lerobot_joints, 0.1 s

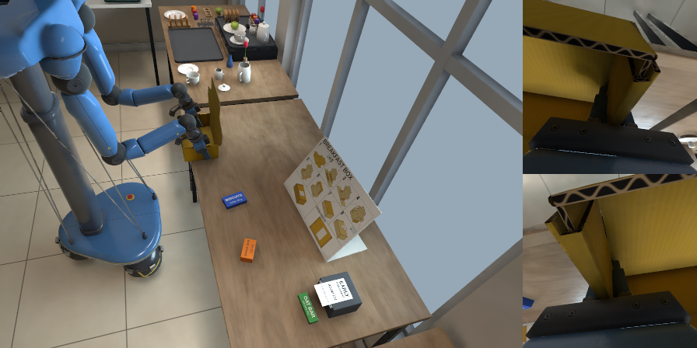R joints -15 3 103 -6 -85 15, 515 -121 803, 36 0 -93, 1 100 0, 13. L joints -15 2 104 -5 -84 13, 513 119 805, 37 -2 -93, 2 100 -1, 15. Torso joints 658. Base. Camera 329 -1303 1971, 25 63 -73, 96 -28 9
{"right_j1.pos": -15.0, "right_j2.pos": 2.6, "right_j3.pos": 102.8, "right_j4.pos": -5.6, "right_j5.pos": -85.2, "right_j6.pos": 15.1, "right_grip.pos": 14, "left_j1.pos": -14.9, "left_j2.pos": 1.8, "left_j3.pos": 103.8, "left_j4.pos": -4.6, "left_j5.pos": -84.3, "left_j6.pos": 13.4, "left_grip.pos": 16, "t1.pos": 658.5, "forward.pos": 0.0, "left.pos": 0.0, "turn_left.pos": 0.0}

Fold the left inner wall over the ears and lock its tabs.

{"right_j1.pos": -14.7, "right_j2.pos": 2.1, "right_j3.pos": 102.9, "right_j4.pos": -5.4, "right_j5.pos": -83.7, "right_j6.pos": 14.3, "right_grip.pos": 4, "left_j1.pos": -15.1, "left_j2.pos": 1.6, "left_j3.pos": 101.3, "left_j4.pos": -5.4, "left_j5.pos": -81.8, "left_j6.pos": 14.0, "left_grip.pos": 11, "t1.pos": 656.9, "forward.pos": -0.1, "left.pos": -0.1, "turn_left.pos": 0.0}
